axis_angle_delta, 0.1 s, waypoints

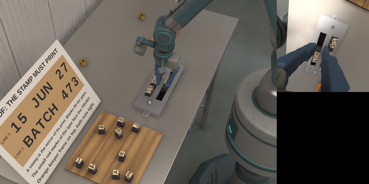R 453 -52 86, 1 -2 -100, 96 -29 2, 21. Base. Camera 446 913 1129, 6 -65 -76, -100 -10 0

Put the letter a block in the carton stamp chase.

position: 1.3 3.3 -0.1; rotation: 0.40 0.23 -0.89 2.8
base: 0.1 0.1 0.0
